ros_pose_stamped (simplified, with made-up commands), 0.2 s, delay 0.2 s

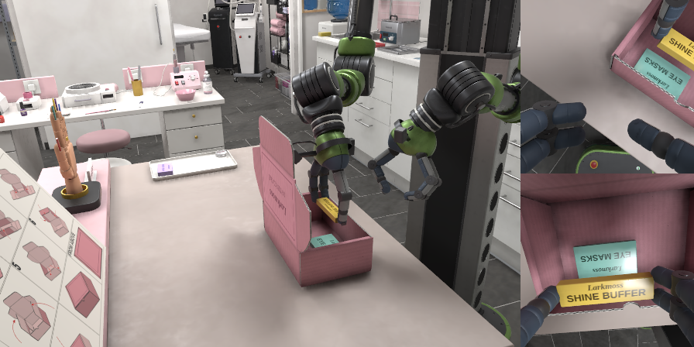R 576 13 111, 0 0 -100, -50 -87 0, 85, tips 0 -53 145, 12 49 146, -12 49 146. L 496 113 127, 43 1 -90, 1 -100 0, 34, tips 0 26 129, 12 -26 130, -12 -25 131. Base. Camera 1237 480 527, -65 -65 -39, -69 72 -5
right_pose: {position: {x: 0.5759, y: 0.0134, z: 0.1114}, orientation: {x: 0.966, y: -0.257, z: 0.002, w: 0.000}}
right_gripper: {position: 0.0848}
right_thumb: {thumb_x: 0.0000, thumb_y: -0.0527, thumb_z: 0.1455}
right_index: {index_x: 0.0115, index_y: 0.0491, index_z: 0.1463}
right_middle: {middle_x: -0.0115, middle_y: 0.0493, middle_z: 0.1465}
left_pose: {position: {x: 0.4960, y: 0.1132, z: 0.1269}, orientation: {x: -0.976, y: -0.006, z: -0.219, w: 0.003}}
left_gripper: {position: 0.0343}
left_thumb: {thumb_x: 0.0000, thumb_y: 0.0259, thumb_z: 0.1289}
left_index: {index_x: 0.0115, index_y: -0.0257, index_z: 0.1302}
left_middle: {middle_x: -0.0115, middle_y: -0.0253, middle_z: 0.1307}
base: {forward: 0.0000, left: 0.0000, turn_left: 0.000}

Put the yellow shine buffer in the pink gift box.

right_pose: {position: {x: 0.5750, y: 0.0126, z: 0.0891}, orientation: {x: 0.967, y: -0.253, z: -0.001, w: -0.003}}
right_gripper: {position: 0.0699}
right_thumb: {thumb_x: 0.0000, thumb_y: -0.0381, thumb_z: 0.1456}
right_index: {index_x: 0.0115, index_y: 0.0362, index_z: 0.1463}
right_middle: {middle_x: -0.0115, middle_y: 0.0375, middle_z: 0.1465}
left_pose: {position: {x: 0.4961, y: 0.1131, z: 0.1268}, orientation: {x: -0.976, y: -0.006, z: -0.218, w: 0.003}}
left_gripper: {position: 0.0345}
left_thumb: {thumb_x: 0.0000, thumb_y: 0.0255, thumb_z: 0.1287}
left_index: {index_x: 0.0115, index_y: -0.0263, index_z: 0.1301}
left_middle: {middle_x: -0.0115, middle_y: -0.0263, middle_z: 0.1299}
base: {forward: -0.0001, left: -0.0001, turn_left: 0.000}
